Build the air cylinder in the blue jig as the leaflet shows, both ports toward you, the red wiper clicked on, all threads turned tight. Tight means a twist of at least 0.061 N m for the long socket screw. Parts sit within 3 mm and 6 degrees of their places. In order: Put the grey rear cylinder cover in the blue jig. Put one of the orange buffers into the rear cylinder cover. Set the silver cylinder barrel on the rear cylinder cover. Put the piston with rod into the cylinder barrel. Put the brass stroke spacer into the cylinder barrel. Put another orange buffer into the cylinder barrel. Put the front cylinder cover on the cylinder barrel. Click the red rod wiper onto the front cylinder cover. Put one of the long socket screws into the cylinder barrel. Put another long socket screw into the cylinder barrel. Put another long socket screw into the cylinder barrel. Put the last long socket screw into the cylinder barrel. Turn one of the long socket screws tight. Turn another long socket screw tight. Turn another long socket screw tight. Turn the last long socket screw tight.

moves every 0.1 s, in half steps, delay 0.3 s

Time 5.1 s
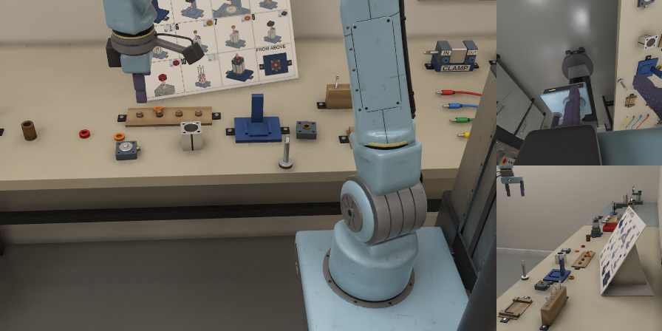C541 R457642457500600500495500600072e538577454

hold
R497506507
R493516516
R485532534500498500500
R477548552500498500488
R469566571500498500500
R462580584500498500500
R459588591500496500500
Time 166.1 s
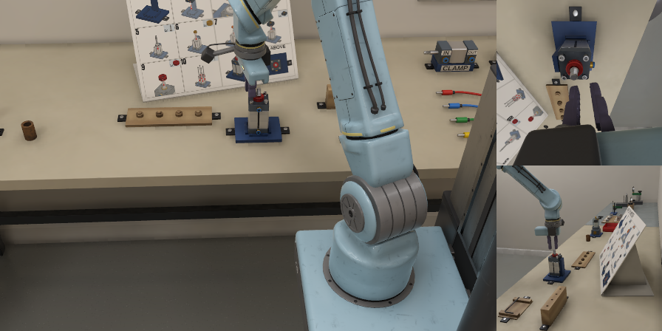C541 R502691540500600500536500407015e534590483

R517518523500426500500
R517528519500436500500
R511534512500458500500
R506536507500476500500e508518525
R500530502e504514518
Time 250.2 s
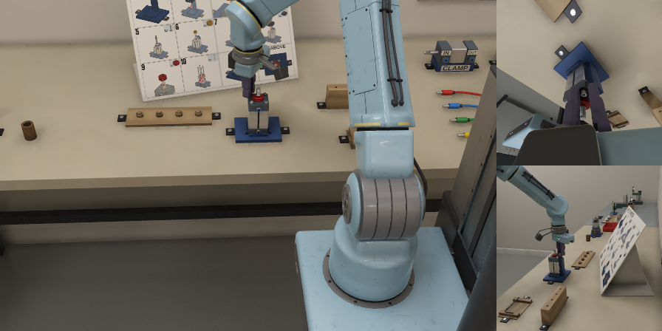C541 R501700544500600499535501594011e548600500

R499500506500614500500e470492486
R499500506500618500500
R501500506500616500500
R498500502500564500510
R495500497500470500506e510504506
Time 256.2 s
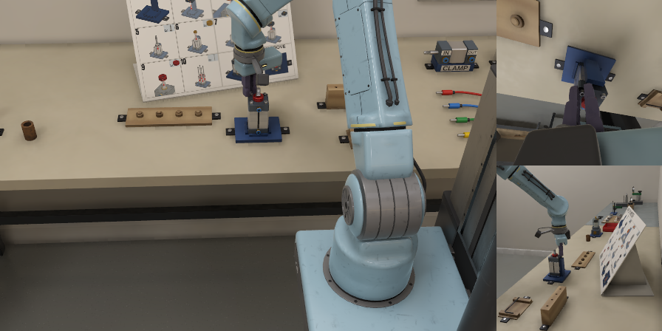C541 R501700546500600500595500531010e542598497

R500500492500384500500
R500500492500384500500e534510515
R503500495500388500488e535512517
R504500501500446500500
R498500502500538500500
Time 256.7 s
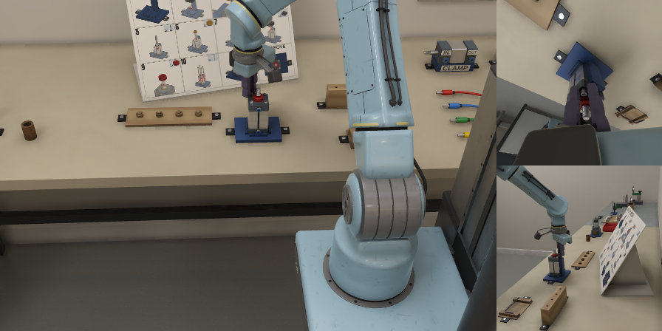C541 R500700544500600499553500585012e547599499

R499500504500596500500
R499500506500614500500e472490486
R499500506500616500500
R501500506500618500500
R500500502500564500510
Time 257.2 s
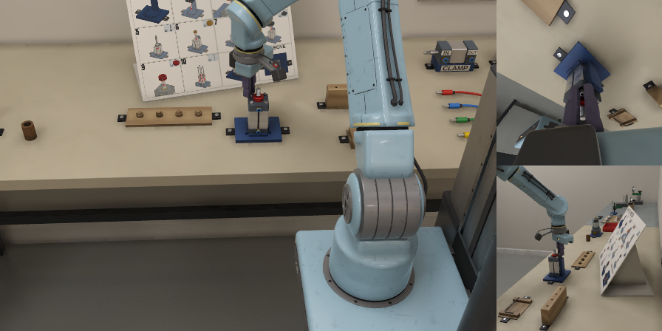C541 R501700545500600499561501579007e548600499

R497500497500470498505e510504506
R497500495500406498500
R499500494500384500500
R501500494500384500500
R503500495500386500500e536512516
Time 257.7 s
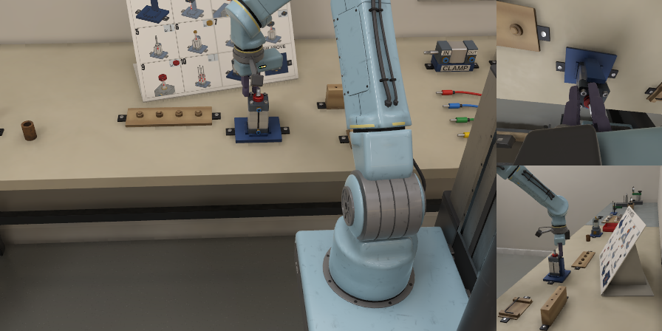C541 R501700545500600500586500550012e543598497

R503500497500430500488
R502500502500518500500
R499500504500586500500
R497500507500612500500
R499498506500618500500e470490486
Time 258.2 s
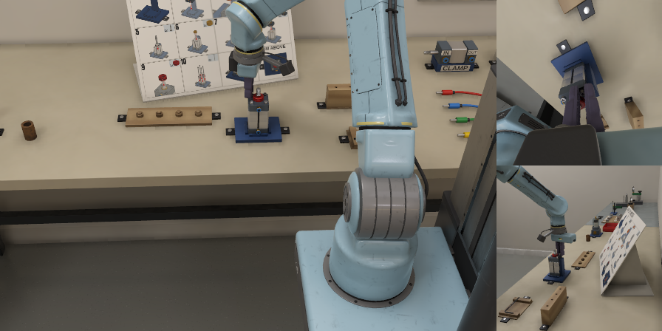C541 R501700544501600500530500595007e550601501

R499498506500618500500
R501498504500578500510
R498498498500488500505
R497498495500416500500
R500502492500388500500e533510517
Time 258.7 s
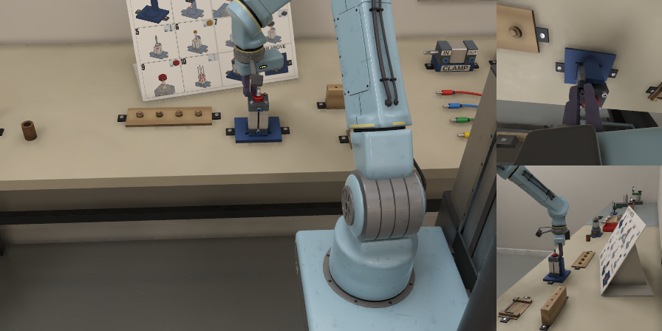C541 R501700546500600500596500529007e543598497

R501502494500382500500e537512518
R503500495500384500500
R503500497500416500488
R500500500500498500500
R499500504500576500500e482494492
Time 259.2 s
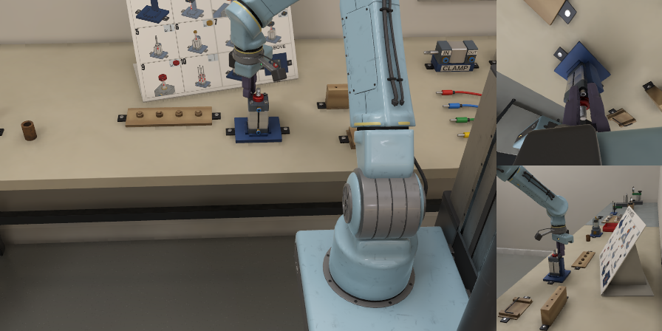C541 R501700544500600499532500595012e550600500

R497500505500608500500
R499500506500614500500
R501500506500614500500e472492486
R501500504500598500510
R498500500500520500505
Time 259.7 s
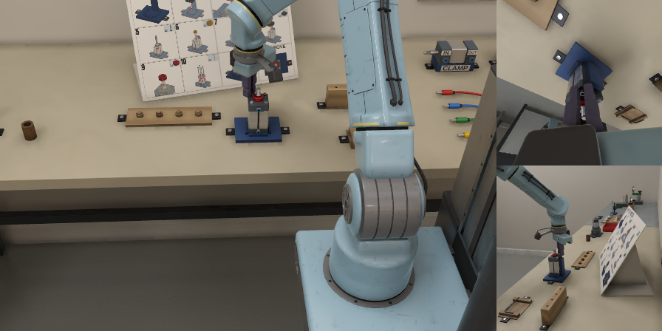C541 R501700545500600499571500571007e547599499

R497500495500430498500
R499500494500390498500e530508516
R501500494500384500500
R503500495500386500500
R503500495500396500488
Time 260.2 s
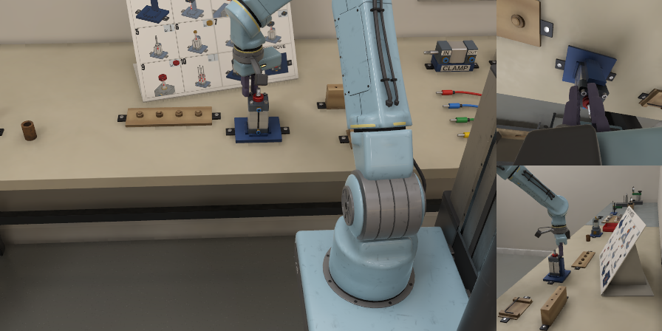C541 R500700545501600499573500568012e546599499

R502500500500472500500e512504506
R499500504500560502500
R499500504500604502500
R499500504500612500500
R501500506500616500500e470494486
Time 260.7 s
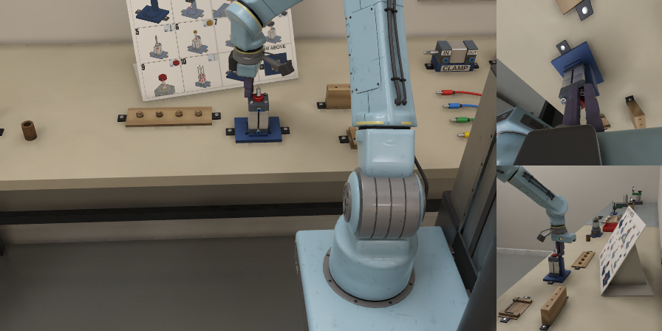C541 R501700544500600500529500596007e551601501

R501500506500612500510
R500500500498544500506
R497500497500454498500
R499500494500398498500
R498500492500382500500e535510519
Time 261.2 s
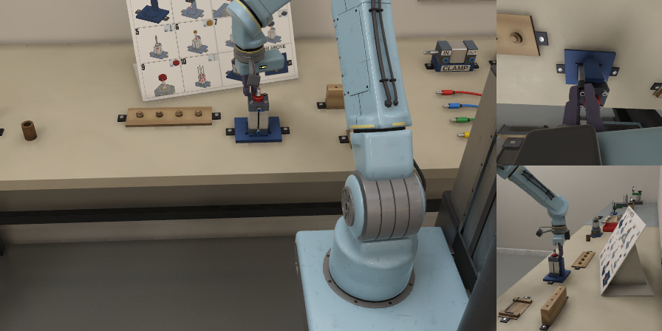C541 R501700546500600500596500528011e543598497

R501500494500382500500e539512520
R505500497500386500487
R502502500500446500500
R498500502500538500500
R499500504500594500500
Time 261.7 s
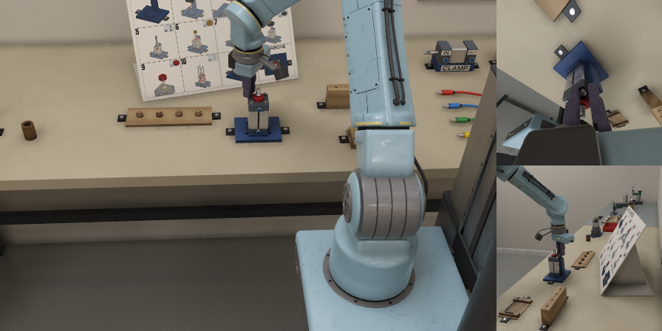C541 R501700544500600500534500594011e549600500

R499500506500610500500
R499500506500612500500e473492488
R501500506500616500500
R501500504500594500500
R500500502500546500500
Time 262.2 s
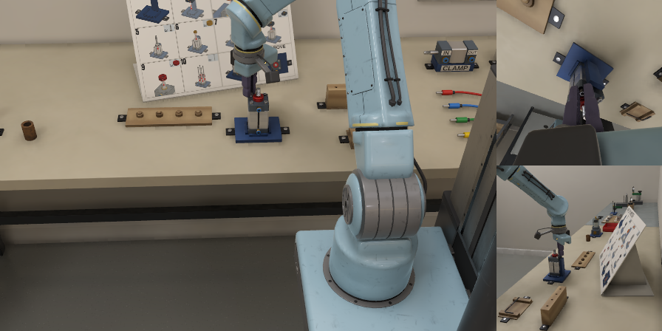C541 R501700545500600500576500565007e546599499

R498500500500512500500
hold
hold
R497500497500450500510
R496500493500402500506e530508514
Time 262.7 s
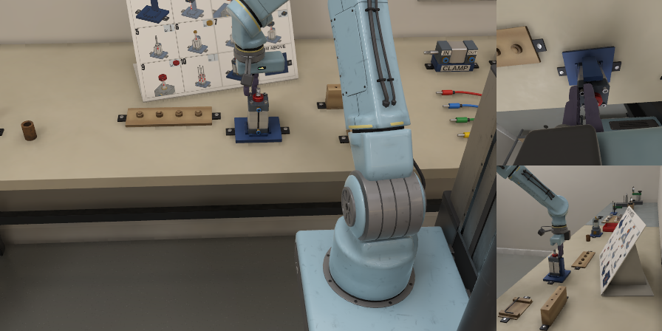C541 R501700546500600500599500517007e542598496

R498500492500384500500e537510518
R501500494500386500500e535510517
R503500495500384500500
R505502497498398500487
R502502500500474500500
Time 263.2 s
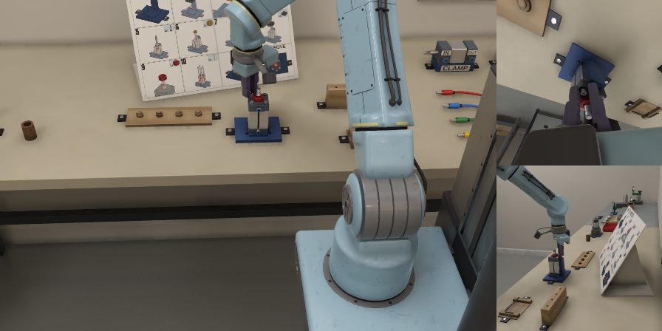C541 R500700545501600500565500576013e546599499

R499500504500562500500
R497500505500602500500e475492487
R499500506500610500500
R499500506500614500500
R501500506500612500510
